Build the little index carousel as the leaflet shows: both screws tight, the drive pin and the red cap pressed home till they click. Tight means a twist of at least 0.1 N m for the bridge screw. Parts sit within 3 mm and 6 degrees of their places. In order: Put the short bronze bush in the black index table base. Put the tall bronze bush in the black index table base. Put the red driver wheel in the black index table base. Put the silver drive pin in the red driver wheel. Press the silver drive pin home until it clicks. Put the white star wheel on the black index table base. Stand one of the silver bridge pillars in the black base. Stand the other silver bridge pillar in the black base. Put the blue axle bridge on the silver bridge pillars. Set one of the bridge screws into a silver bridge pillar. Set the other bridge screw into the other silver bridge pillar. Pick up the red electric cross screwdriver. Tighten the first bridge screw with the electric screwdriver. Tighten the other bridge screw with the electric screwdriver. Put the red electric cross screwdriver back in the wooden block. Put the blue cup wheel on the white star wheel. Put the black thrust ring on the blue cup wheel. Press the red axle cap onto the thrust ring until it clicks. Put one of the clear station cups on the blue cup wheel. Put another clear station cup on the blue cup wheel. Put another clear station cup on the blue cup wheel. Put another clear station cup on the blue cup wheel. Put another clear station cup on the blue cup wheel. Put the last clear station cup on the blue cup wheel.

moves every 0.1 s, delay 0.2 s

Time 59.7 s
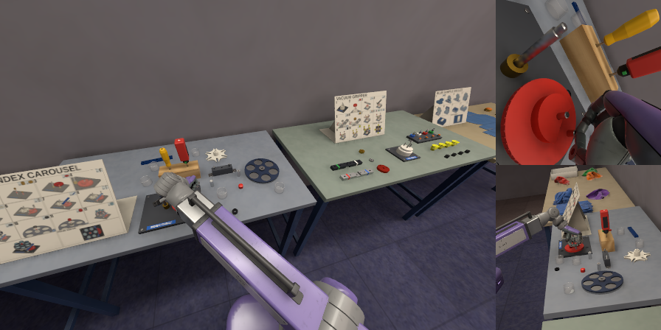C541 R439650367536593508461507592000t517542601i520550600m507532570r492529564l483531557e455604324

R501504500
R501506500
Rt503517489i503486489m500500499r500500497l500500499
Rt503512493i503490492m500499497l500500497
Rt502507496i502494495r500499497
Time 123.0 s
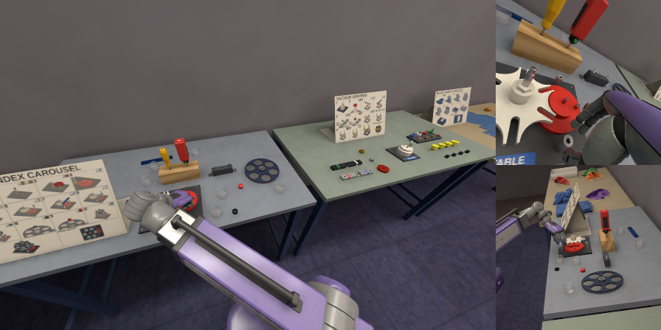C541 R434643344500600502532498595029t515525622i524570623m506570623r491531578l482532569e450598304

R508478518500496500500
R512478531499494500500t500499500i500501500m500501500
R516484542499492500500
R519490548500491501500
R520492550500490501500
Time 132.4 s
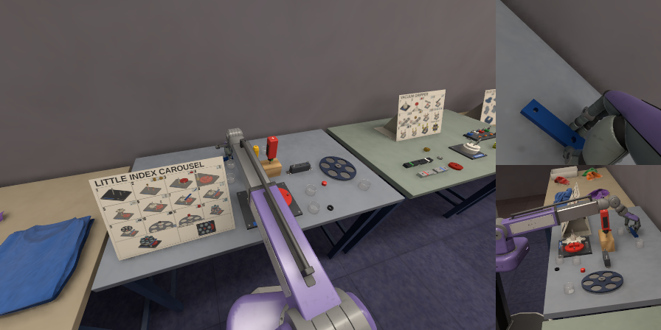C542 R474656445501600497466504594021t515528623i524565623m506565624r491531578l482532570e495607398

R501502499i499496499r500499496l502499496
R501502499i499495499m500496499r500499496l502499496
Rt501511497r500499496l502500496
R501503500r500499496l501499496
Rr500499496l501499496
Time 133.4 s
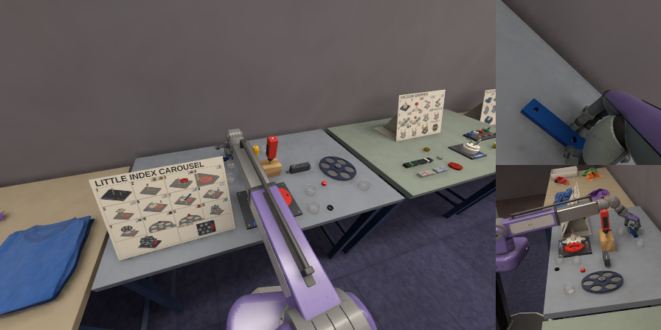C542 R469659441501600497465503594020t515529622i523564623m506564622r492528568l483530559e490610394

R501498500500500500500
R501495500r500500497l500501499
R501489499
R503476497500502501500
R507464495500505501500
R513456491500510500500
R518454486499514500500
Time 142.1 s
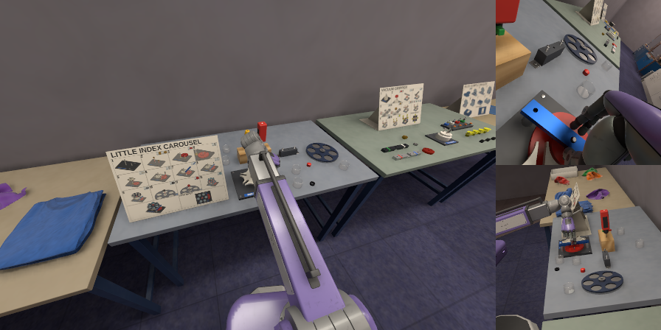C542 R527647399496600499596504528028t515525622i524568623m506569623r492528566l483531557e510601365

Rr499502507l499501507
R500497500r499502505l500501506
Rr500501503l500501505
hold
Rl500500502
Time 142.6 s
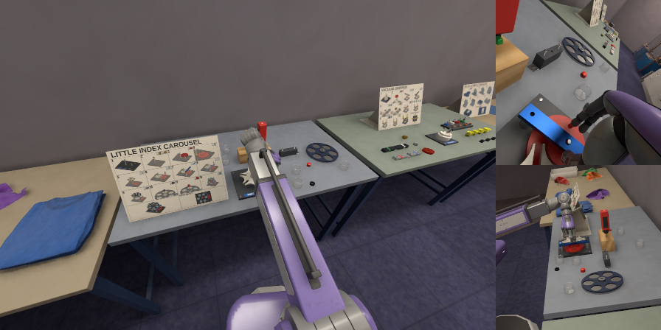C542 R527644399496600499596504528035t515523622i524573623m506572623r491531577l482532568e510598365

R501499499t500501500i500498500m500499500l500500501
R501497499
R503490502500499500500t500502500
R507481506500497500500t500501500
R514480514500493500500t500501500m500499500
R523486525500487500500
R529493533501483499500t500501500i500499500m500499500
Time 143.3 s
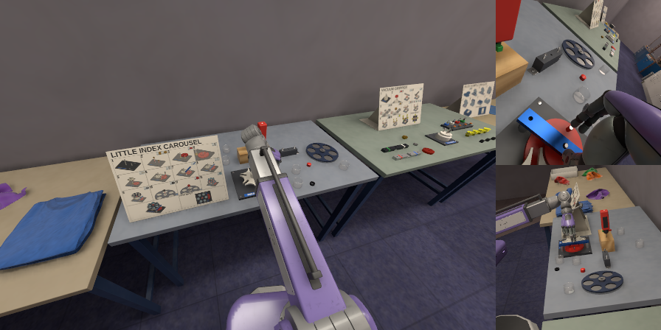C542 R528640400496600499595504529032t515524622i524571623m506571623r491531578l482532570e511595366

R532497536501481499500
R532499536501481499500t500501500i500499500m500499500
R532499536501481500500t500501500
R532499536502481500500t500501500i500499500m500499500
R532500536502481500500t500501500
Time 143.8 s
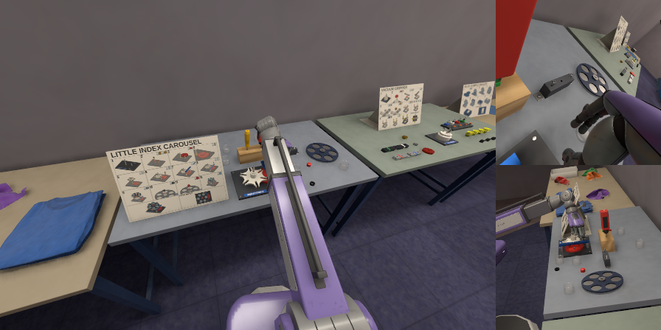C542 R542636417498600497583503555030t515525622i524570623m506570623r491531578l482532570e525592375

R532500536502482499500t500502500i500499500m500499500
R532500536502482499500t500501500
R532499536502481500500t500501500i500499500m500499500
R531499535502481500500
R530504533502482500500t500501500i500499500m500499500
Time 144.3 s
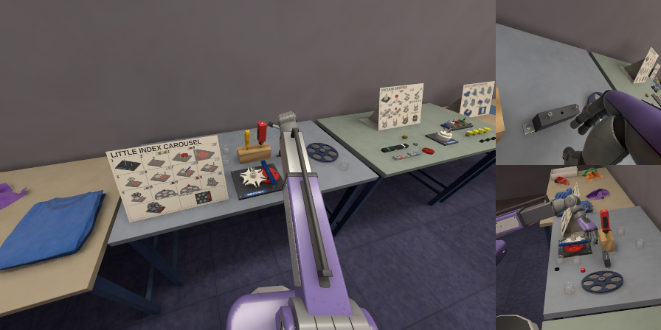C542 R558636436499600498561502580027t515527622i524569623m506569623r491531578l482532570e544591388

R526512529502485500500
R519517520502489500500
R509517510
R503512502
hold
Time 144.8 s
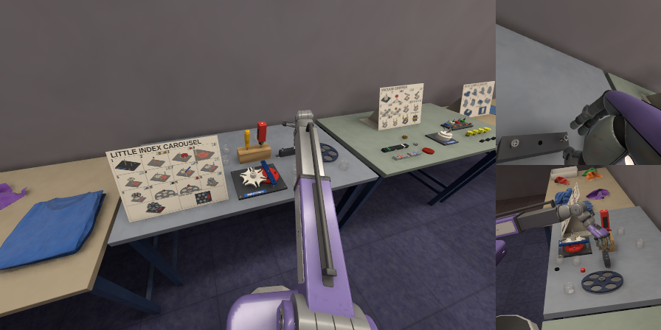C542 R572641452500600499536501593025t515527622i524568623m506568623r491531578l482532570e562595400

R500501499500500500500
hold
hold
hold
hold
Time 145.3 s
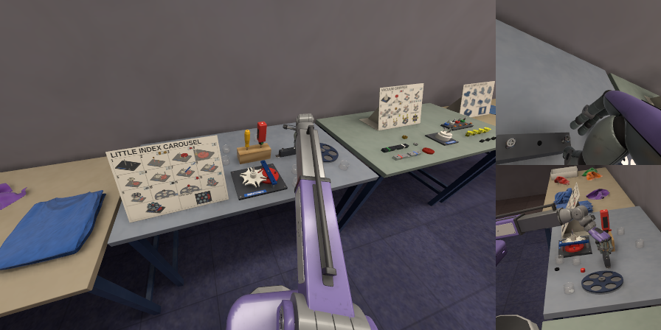C542 R572644452500600500534500594025t515527622i524568623m506568623r491531578l482532570e563598401

hold
R499498499
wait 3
R500504499t500501500i500499500m500499500
R500509500501499500500t500502500i500496500m500497500
R500510500t500505500i500493499m500494500
R500508499t500506500i500493499m500494500
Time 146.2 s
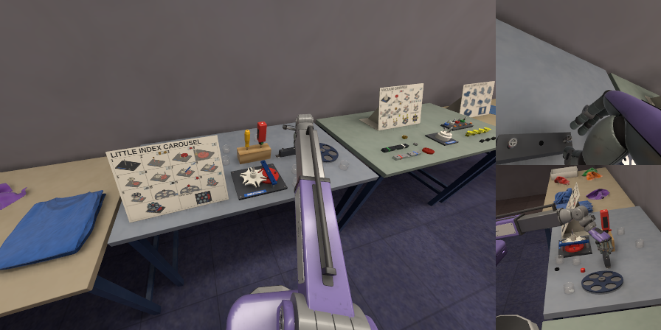C542 R572645452500600500534500594024t515528622i524567623m506567623r491531578l482532570e563598401

R500505499i500495499m500494500
R500503499t499505500m500494500
Rt499505500i500497500m500494500
R500500499t500505500i500499500m500494500
Rt500505500m500494500
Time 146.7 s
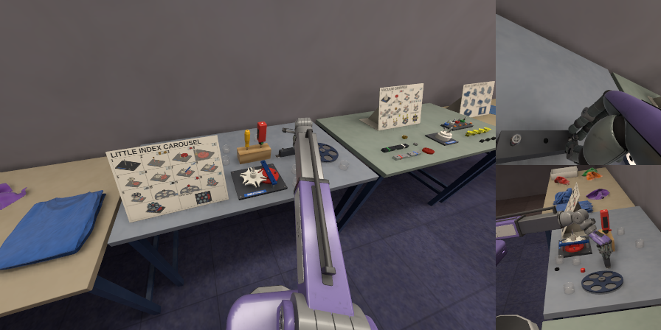C542 R572649453500600500534500594009t515535622i524559622m506558623r491531578l482532570e563602400

Rt500501499i500497499m500497499
Rt500503499i500498500
Rt501506497i499497499m500498498r500499496l501500498
Rl501499496
Rr500499496
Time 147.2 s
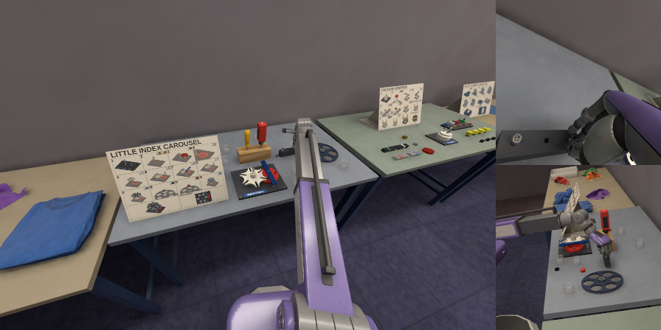C542 R572649453500600500534500594003t515537622i524558622m506553623r491531578l482532570e563602400

Rt500504499m500499500r500499496l501499496
Rt500503499r500499496
Ri500496499r500499496
R500495499r500500497
R500490499
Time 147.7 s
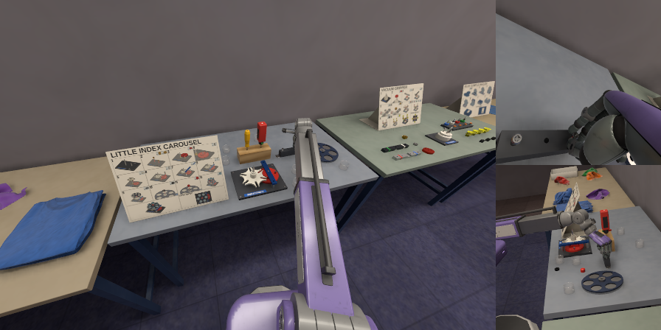C542 R572649453500600500534500594001t515539622i523558622m507552623r492530572l483531564e563602400

R500482499
R501474499
R500468499
R499465498
R490468491
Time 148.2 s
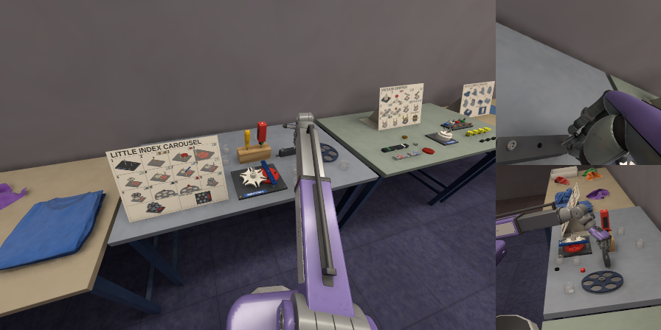C542 R572641453500600501534500594001t515539622i524557622m507552623r492530571l483531563e563597400

R476474481i499498500
R464482473
R459490469
R458494468
R457495467t501504499i499497499r500500498
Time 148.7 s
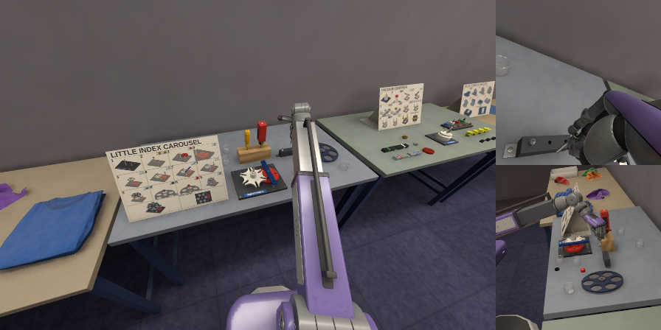C542 R561628445500600501534499594000t515539621i524557622m506552623r492530571l483531563e555585394

R457495468l501500500
R457495468
R456496468499500501500r500500498
R457496468
R461501471
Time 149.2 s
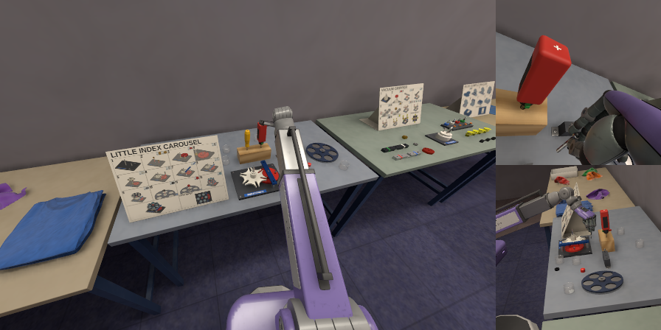C542 R538626428500600501534499594000t515540622i523557622m506552623r492530571l483531563e536584378

R468511476499500500500
R478517483
R490517491
R498511497
R501505500
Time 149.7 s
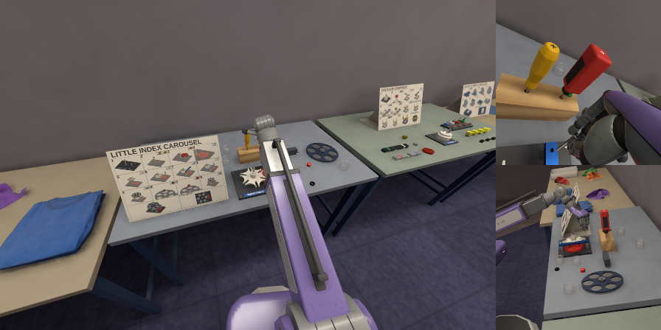C542 R521630416500600500534500594000t515540622i523557622m506552623r492530570l483531563e521587366

hold
hold
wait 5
R501500499501500499500
R501501499503500497500
R501502498505500495500
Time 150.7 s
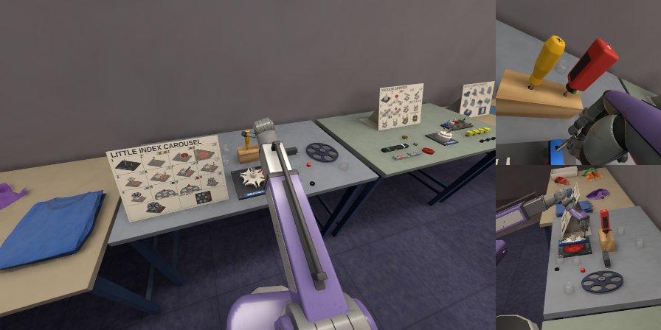C542 R521633416500600500534500594000t515540622i523557622m506552623r492530570l483531563e520590365

R500502498506500494500
R500502498505500494500
R501501498504500496500
R501500499
R501500499501500499500
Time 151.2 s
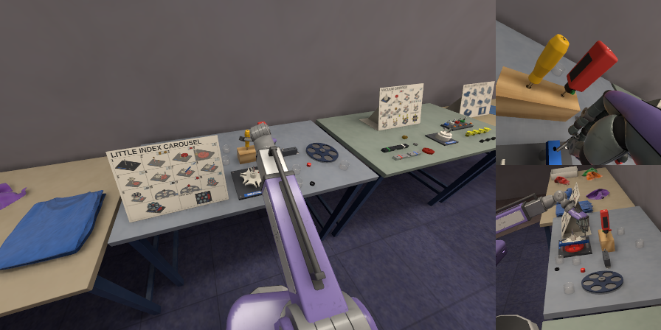C542 R521634416508599507534491594000t515540622i523557622m506552623r492530570l483531563e517593361

hold
hold
hold
R500499499501500501500
R501500499502500503500
R501501498503500504500
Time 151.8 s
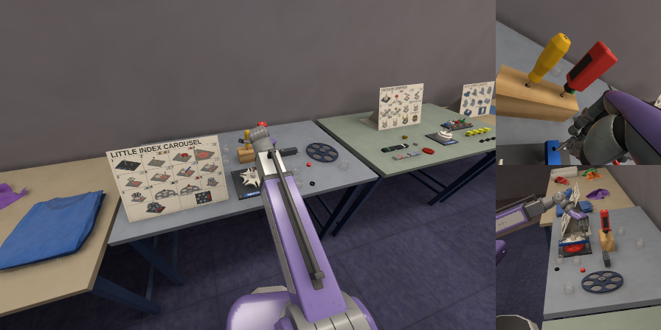C542 R522634416510599509533488593000t515540622i523557622m506552623r492530570l483531563e516594360

R502503498505500505500
R501504498504501505500
R501505499
R501504500501500501500
hold
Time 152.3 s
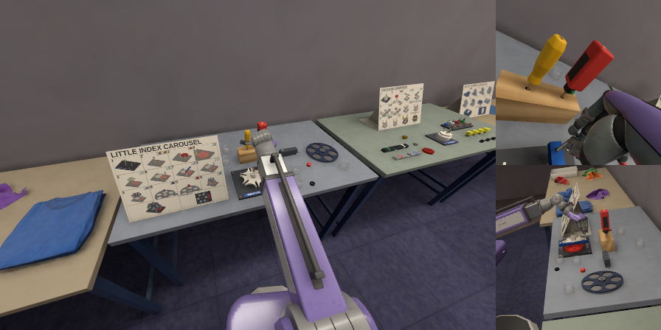C542 R521636416504599515535485593000t515540622i523557622m506552623r492530570l483531563e519596357

Rt500502500i500498500r500500499
hold
hold
hold
R501500499t501504499i500497499m500499500
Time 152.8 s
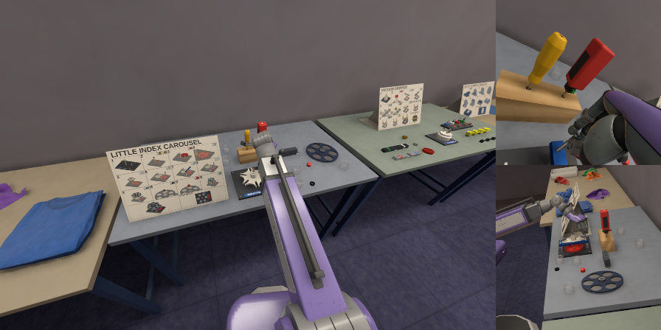C542 R521637416503599516535484592000t515540622i524557622m506552623r492530570l483531563e519598357

hold
R501501499
hold
hold
hold
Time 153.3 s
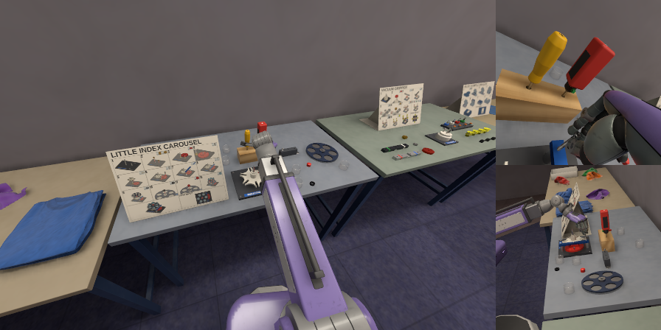C542 R522637416503599516535484592000t515541622i524556621m507552623r492530570l483531563e519598357

R501503500
R501507500
R501513500t501502499m499498499
R500516500t500502499i499500500
R500515500
R501510499
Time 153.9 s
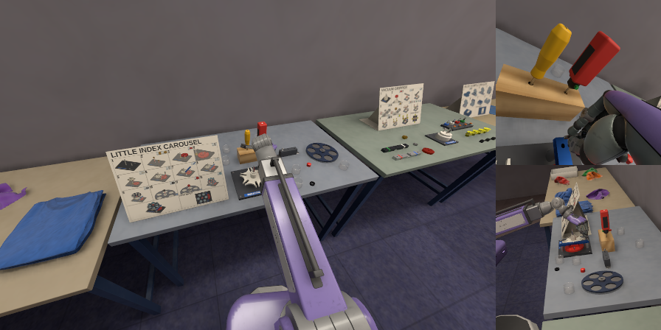C542 R522641416503599516535484592000t515542621i524554621m506551622r492530570l483531563e519600357

hold
hold
R501500500
hold
hold
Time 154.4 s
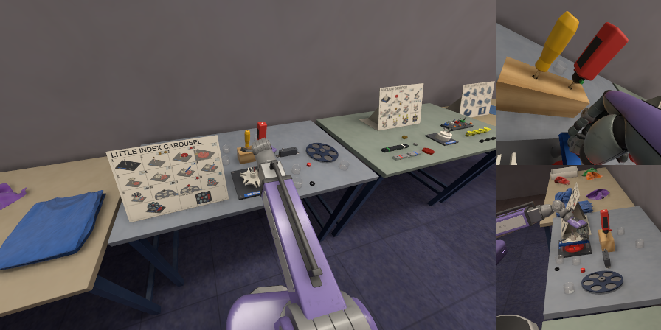C542 R522645416503599516535484592000t515543621i523555621m506551622r492530570l483531563e519604357

hold
R501500499t500498500i501502501m501502500r499500501l500500502
Rt500492501i501507502m501510501r499501503l500500504
Rt499487501i501511502m501515501r499502505l500500505
Rt499488501i500510501m500514500r500501503l500502507
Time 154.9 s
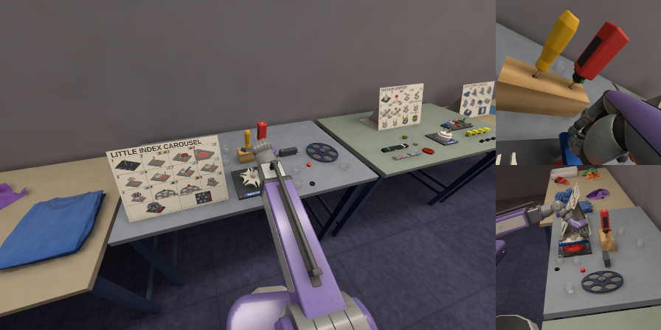C542 R522645416503599516535484592000t516542621i523556621m506552622r492530571l483531563e519604357

Ri500507500m500510499r500501503l500502504
R500496500t500497500m499506500r500500502l500502503
R500492500i499502499m500503500l500501502
R501490499i499500500m500501500
R501491499i500499500m500498500
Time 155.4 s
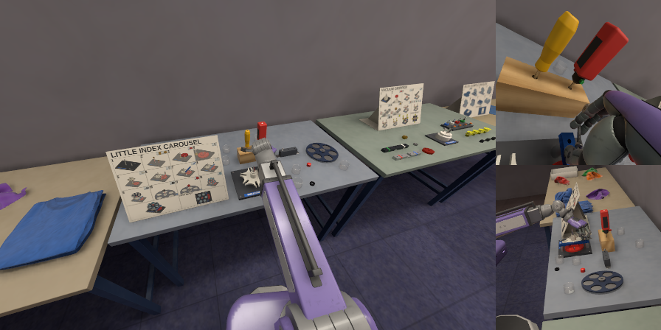C542 R521644416503599516535484592024t515529622i524568623m506569623r492531578l482532570e519604357

R501494499t501503499i500501500m500499500l501500500
Rt501505499i500499500m500498500r500499496l501499497
Rl501499496
R501499500r500499496l501499496
Rm500498499r500499496l501500497
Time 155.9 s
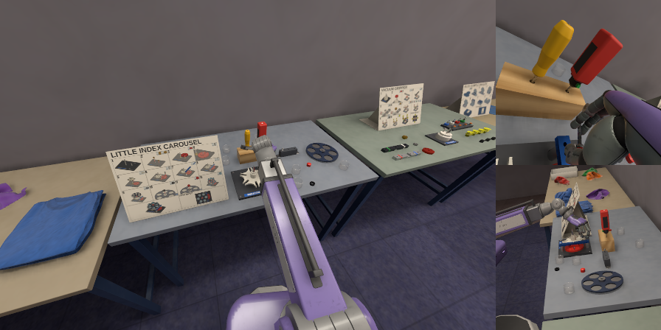C542 R521642416503599516535484592021t515532621i523568623m506569623r492531576l482532569e519602357

Rr500499496l501500497
Rt500499500m500499500r500499496
R501498499t500498500i500501500r500500498l501500500
Rr500501500l501500502
Rt500498500m500501500r500501501
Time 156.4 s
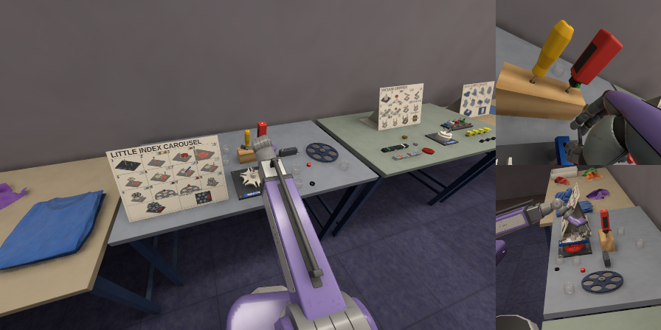C542 R522641416503599516535484592019t516533621i523567623m506567622r492530571l483531563e519602357

Rt499500500m500500499r500500501l500501503
Rt500502500i500499500m500499500r500500499l500501501
Rm500498500r500499498l501500500
R500498500l501500500
R501495500t500498500i500501500m500499500r499500501l500500502
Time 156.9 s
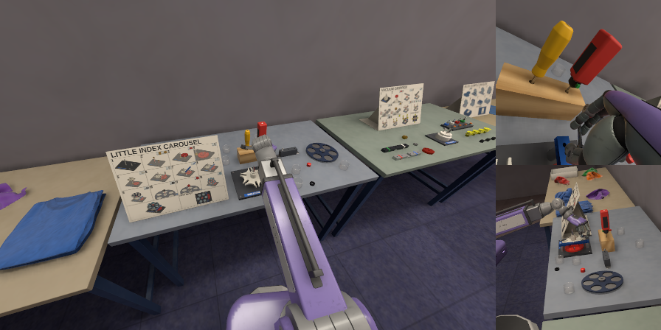C542 R522641416503599516535484592020t515532621i523567623m506568623r492530573l482531565e519601357

R504489503t500495501m500501500r499501503l500500504
R509481508499500500500l500500504
R518481517497500501500r500501503l500501503
R529489528496500501500r500501502l500501502
R536498536495500501500l500501502
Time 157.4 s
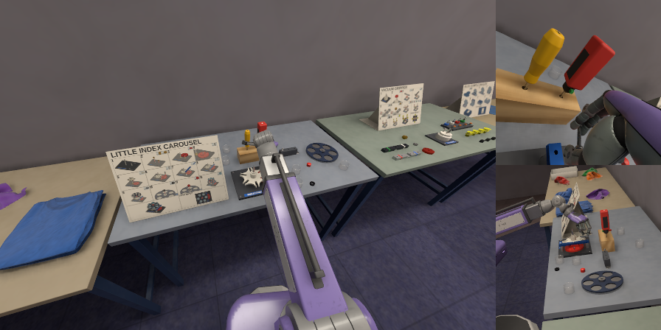C542 R523637417503599515535485593023t515529622i523567623m506568623r491531575l482531568e520598359

R539501538495500501500m501499500r500500501l500501502
R540502538495500501500
R539502537495500501500
R535506535496500501500
R530514529497500501500m500499500
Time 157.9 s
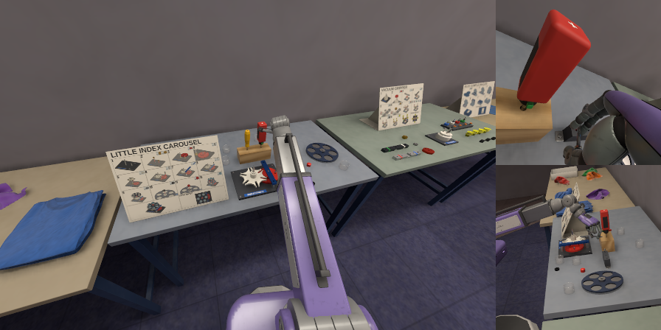C542 R542636437500600505535496594024t515528622i524567623m507568623r491532578l482532570e535593380

R521518519498500500500i501500501
R510517508
R503510501
R501505499
hold
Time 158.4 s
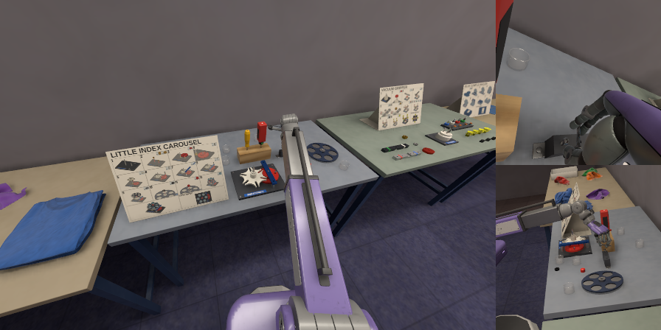C542 R553643447500600500534500594024t515528622i524567623m507567623r491532578l482532570e546597395

R500499499i499501500m499499500
Ri499501500
Ri499501499
hold
hold
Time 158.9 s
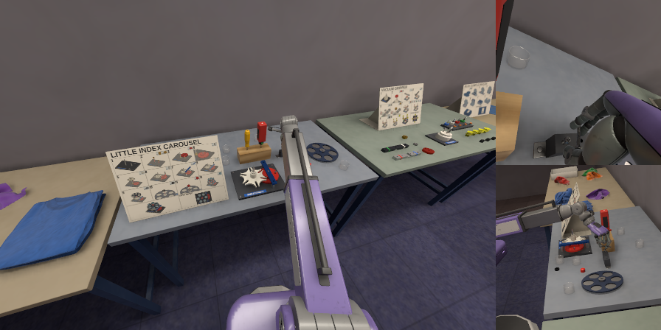C542 R553644447500600500535500594024t515528622i524568624m506567623r491532578l482532570e546598395

Ri500500499
Rm501500499
R500501499500499500500i500500501
R500505499i500501501
R500509499t500504500i500499501m500496501
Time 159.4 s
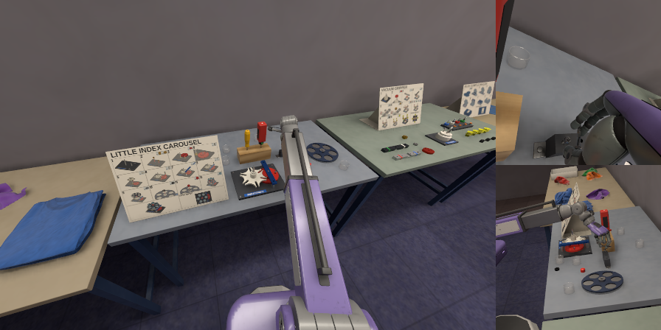C542 R553644447500600500535500594024t515528622i523567622m506567623r491532578l482532570e546598395

R500509499t500505500i500496500
R500507499t499505500i500494500m500495500
R500504499t499505500i500494499m500493499
Rt499505500i500495499m500493499
R500500499
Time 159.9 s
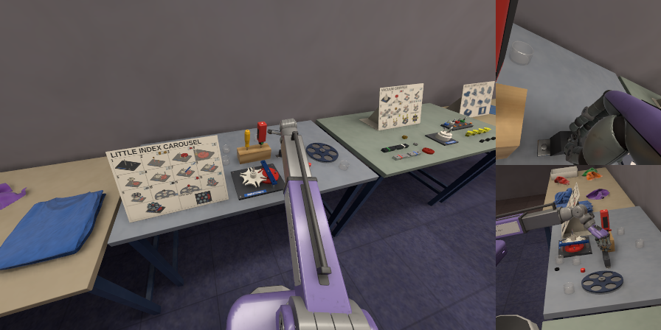C542 R553648447500600500534500594015t515533622i524563623m506563623r491532578l482532570e546602395

Rt500505500m500495500
Rt500505500m500495500
Rt500500499m500494499
Rt500502499i500504501m500498499
Rt501507497i500502500m500497498r500499497l501500498
